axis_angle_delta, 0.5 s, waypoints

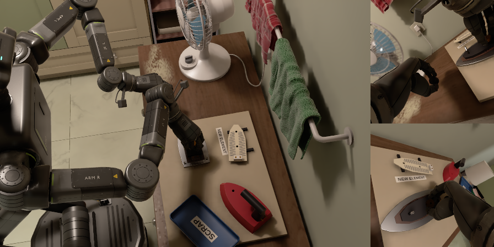R 518 -8 52, 0 0 -100, 65 -76 0, 21, tips 15 30 124, 24 66 125, 6 65 125, -10 40 64, -21 39 57. L 455 189 73, 37 1 -93, -93 -1 -37, 20, tips 15 -29 124, 24 -64 126, 6 -65 125, -10 -41 62, -21 -40 56. Camera 422 -836 1343, 6 58 -82, 98 -19 -6

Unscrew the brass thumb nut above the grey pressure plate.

right position: 0.1 0.0 0.0; rotation: 0.00 0.00 1.00 39.7; gripper: 0.5; thumb: 0.0 0.6 -0.1; index: 0.0 -0.3 0.0; middle: 0.0 -0.1 0.0; ring: 0.0 0.0 -0.4; little: 0.0 0.1 -0.4
left position: 0.0 0.0 0.0; gripper: 0.3; thumb: 0.1 -1.2 -0.3; index: -0.1 0.5 -0.2; middle: 0.0 0.6 -0.2; ring: 0.0 0.0 -0.3; little: 0.0 0.0 -0.1
